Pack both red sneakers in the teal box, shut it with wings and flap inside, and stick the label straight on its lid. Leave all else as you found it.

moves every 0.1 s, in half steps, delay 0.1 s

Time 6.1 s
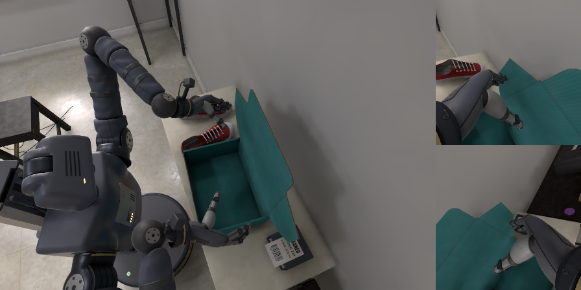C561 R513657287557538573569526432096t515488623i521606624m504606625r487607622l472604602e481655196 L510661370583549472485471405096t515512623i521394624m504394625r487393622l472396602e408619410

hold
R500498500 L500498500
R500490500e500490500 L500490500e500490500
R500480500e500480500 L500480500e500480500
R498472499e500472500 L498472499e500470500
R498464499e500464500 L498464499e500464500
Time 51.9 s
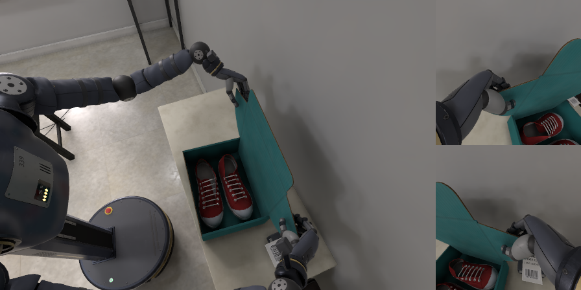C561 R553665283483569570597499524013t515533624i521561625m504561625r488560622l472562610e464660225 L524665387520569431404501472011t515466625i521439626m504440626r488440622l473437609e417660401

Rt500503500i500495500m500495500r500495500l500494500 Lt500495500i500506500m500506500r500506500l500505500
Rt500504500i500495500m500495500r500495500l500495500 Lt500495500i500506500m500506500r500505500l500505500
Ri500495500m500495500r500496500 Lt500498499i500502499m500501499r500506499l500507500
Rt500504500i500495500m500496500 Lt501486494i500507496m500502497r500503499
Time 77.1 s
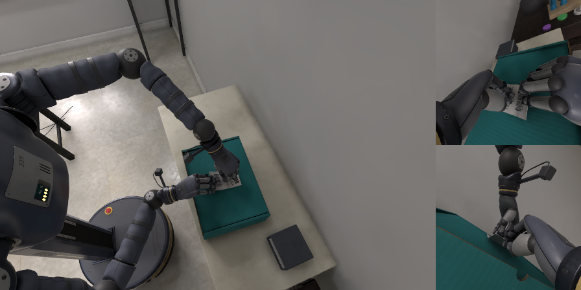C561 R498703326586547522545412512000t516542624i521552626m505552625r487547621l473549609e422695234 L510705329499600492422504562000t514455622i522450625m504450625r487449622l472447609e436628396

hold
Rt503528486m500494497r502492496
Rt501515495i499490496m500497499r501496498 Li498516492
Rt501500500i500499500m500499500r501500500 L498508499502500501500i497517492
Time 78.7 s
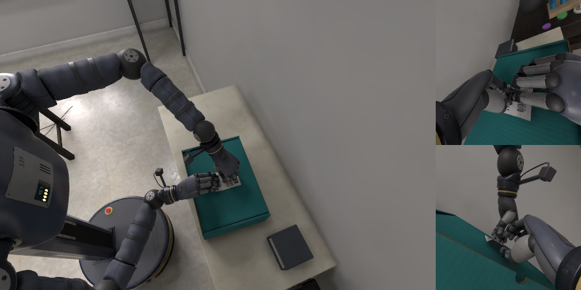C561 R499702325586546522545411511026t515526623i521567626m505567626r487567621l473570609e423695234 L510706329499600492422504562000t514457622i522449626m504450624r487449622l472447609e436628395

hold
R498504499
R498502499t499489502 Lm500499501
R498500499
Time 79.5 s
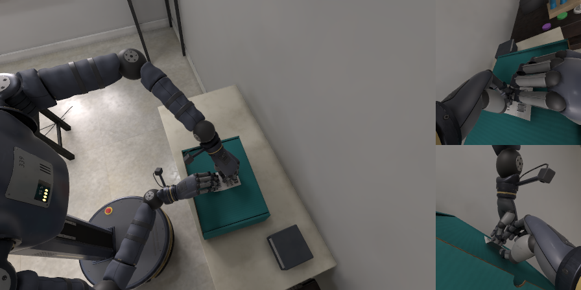C561 R499701325586546522545411511030t515522625i521567626m505567626r487567621l473570609e422695234 L510706329499600492422504562000t514457622i522449626m504450624r487449622l472447609e436628395

Rt499496500
R494502498t499498500
R490502499t499499500
R486500498t498500500 Lt500499500i499501499
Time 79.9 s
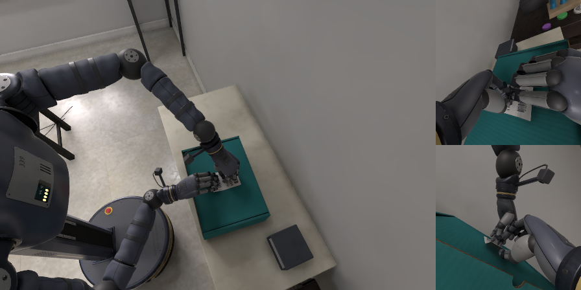C561 R498701325586547522545411512031t515521625i521567626m505567626r487567621l473570609e422695234 L510706329499600492422504562000t514457622i523449626m504451624r487449622l472447609e436628395

R482500496t498500499
R480500496t499501499
R480498496t499501499
R479498493t501504500 Li500502500
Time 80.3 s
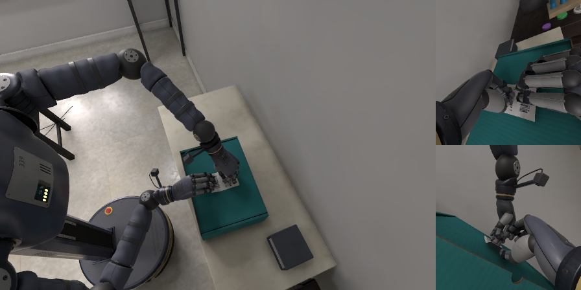C561 R495701324586547522545412512030t514522625i521567626m505567626r487567621l473570609e420696233 L510706329499600492422504562000t514457622i522449625m504451624r487449622l472447609e436628395

R477500492t501504500
R481500494
R489500496
hold
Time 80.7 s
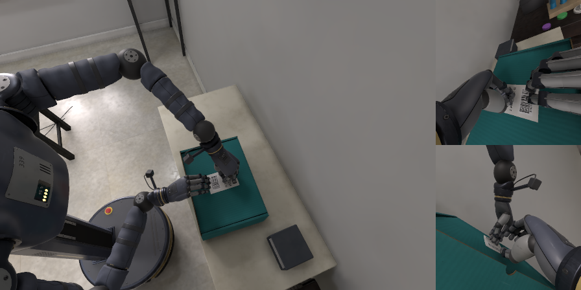C561 R491701323586547522545412512026t515526624i521567626m505567626r487567621l473570609e418696231 L510706329499600492422504562000t514457622i522449626m504451624r487449622l472447609e436628395

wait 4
R502502501
hold
hold
hold
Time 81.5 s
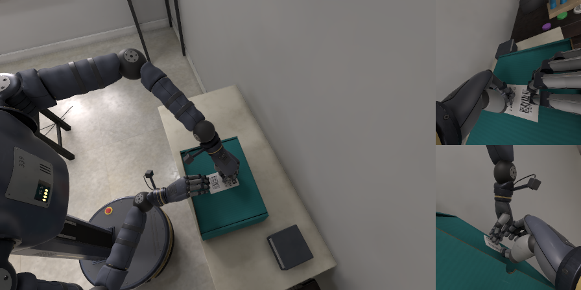C561 R490701323586547522545412512026t515526624i521567626m505567626r487567621l473570609e417696231 L510706329499600492422504562000t514457622i522449626m504451624r487449622l472447609e436628395

R499492489 L491502508
R500482475 L479502512
R502470450 L463502509
R504462432t500497500i500503500m499504500r500504500l500503500e502480431 L451502503
R509462416e505472420 L444504492
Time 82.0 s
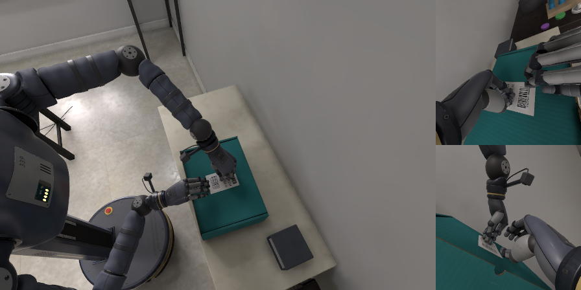C561 R491697317585547522545412512026t515526624i521567626m505567626r487567621l473570609e417695225 L506706331499600492422504562000t514457622i522449626m504449625r487449622l472447609e434626399

R516470408t500497500i500503500m500504500l500503500e503466415 L448504479
R522476406t500496500i500504500m500504500r500503500l500504500e503462415 L468502468
R524478407r500503500e503456415 L490502461
R524482409t500495500i500505500m500505500r500506500l500505500e502450418 L512502464i499502499m500501500
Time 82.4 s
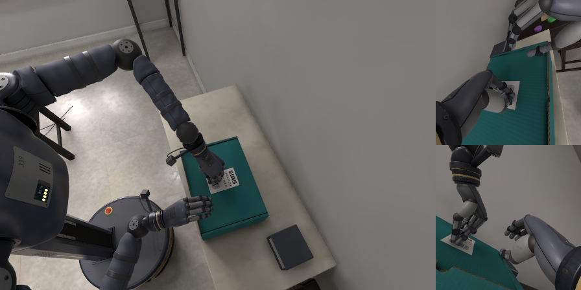C561 R493690298585547522545412512034t515522624i521571626m504572626r487572622l473574610e418688206 L496706327499600492422504562000t514457622i522449626m504450625r487449622l472447609e432624402

R523482417e500448429 L530500474m500500501
R516486438e500458448 L544500494t501499500m500499500
R511490461 L555498512m500499500
R506496481 L561498520
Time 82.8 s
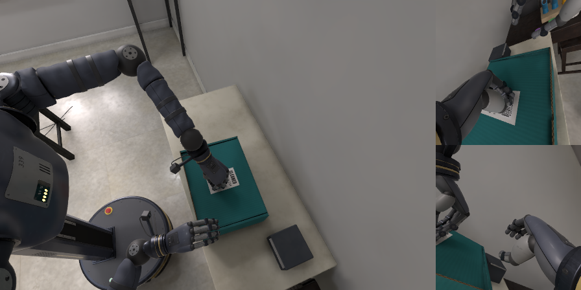C561 R498686281585547523545412512044t514518624i521576626m504577626r487577622l473579610e418678191 L501706321499600492422504562000t514458622i522449626m504451625r487449622l472447609e436625396

L558498521
L541500528
L520498534
L501496540
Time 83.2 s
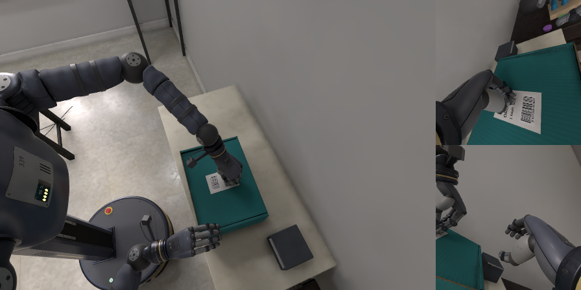C561 R499686278585547523545412512044t514518624i521576626m504577626r487578622l473579610e418676189 L513706326498600492422504562000t514458622i522449626m504450624r487449622l472447609e438629392

L493492542498498499500
L484478537494494500500e479478537
L477464532489490501500e470472547
L468458540483484501500t500502500i500499500m500498500r500498500l500498500e455478561
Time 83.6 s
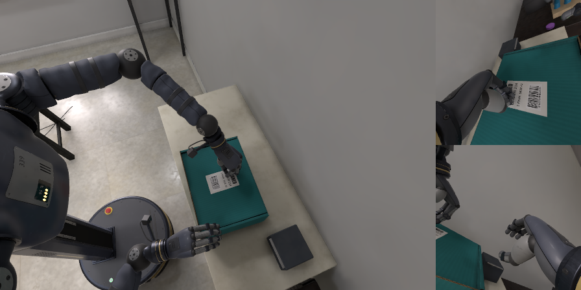C561 R499686278586547522545412512044t514518624i521576626m504577626r487578622l473579610e418676189 L512703334499600490421505561000t514458622i522449626m504449625r487449622l472447609e434628398

L461460548477478501500t500505501i501495501m500495501r500495500l500495500e441482569
L455462555474476502500t500514501i501488501m500487501r501490500l500491500
L455462555474476502500t501507501i500492500m500494500r500494500l500494500
L455462553474476502500t501511501i499487500m500490500r500489500l500492500
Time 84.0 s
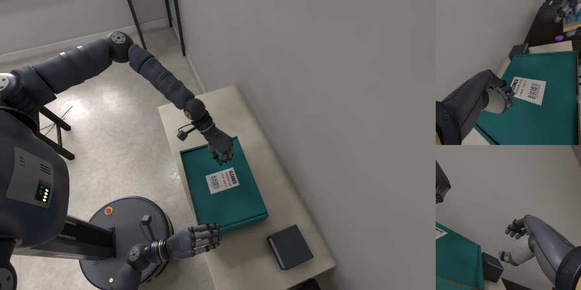C561 R499686278586547522545412512044t514518624i521576626m504577626r487578622l473579610e418676189 L504694344501597475412513547005t514464623i522444626m504443626r487444622l472441609e422623412

L454462550474476502500t501503501i499496500m500497500r500495500l500495500
L453462552474476502500t500510500i499490499m500489500r500490500l500488500e421492548
L456464551474478502500t501502500i500499499m500497500r500497500l500496500e424494540
L463472541479482501500t500508500i500492499m500492500r500492500l500491500e435494531
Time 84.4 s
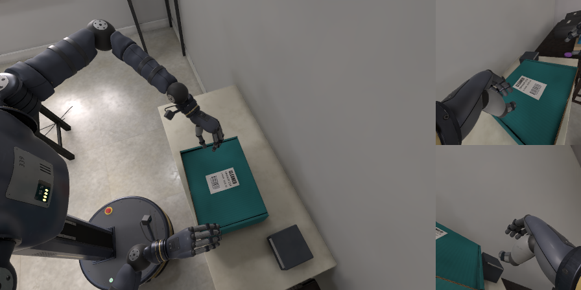C561 R499686278586547522545412512044t514518624i521576626m504577626r487578622l473579610e418676189 L494686355506590457406519526024t515473624i521433626m504434626r488434622l472432609e405622424

L474482529485486501500i500495500r500494500
L487488515t500505500
hold
L501500498500500500500
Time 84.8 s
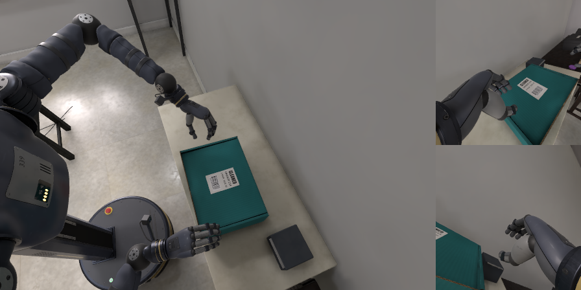C561 R499686278586547522545412512044t514518624i521576626m504577626r487578622l473579610e418676189 L488681361511585448403521514039t515480624i521426625m504426626r487426622l472423609e395621429

hold
hold
hold
hold
hold
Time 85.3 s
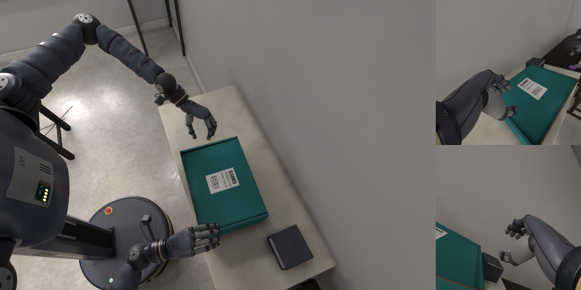C561 R499686278586547522545412512044t514518624i521576626m504577626r487578622l473579610e418676189 L488681361511585448403521514039t515481624i521426625m504426626r487425622l472423609e395621429

R498500499
hold
hold
hold
hold
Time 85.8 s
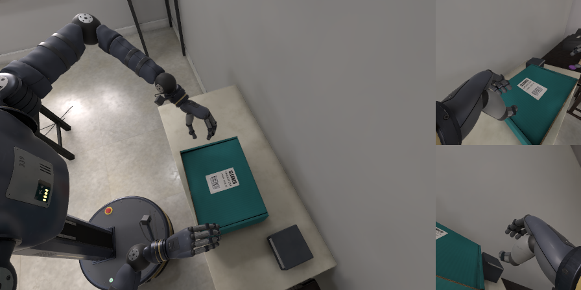C561 R498686278586547522545412512044t514518624i521576626m504577626r487578622l473579610e418676189 L488681361511585448403521514039t515481624i521426625m504426626r487425622l472423609e395621429

hold
hold
hold
hold
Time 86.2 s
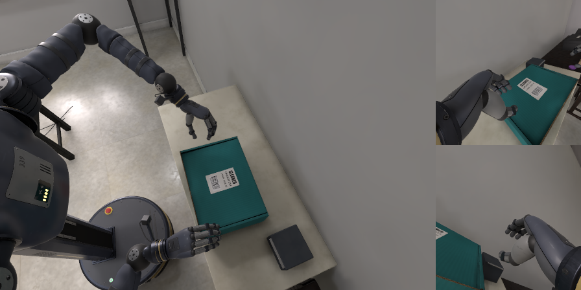C561 R498686278586547522545412512044t514518624i521576626m504577626r487578622l473579610e418676189 L488681361511585448403521514039t515481624i521426625m504426626r487425622l472423609e395621429

hold
hold
hold
hold
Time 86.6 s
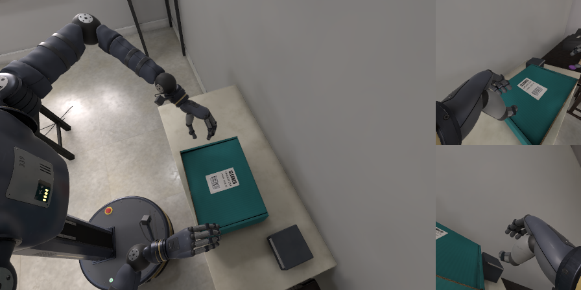C561 R498686278586547522545412512044t514518624i521576626m504577626r487578622l473579610e418676189 L488681361511585448403521514039t515481624i521426625m504426626r487425622l472423609e395621429

done
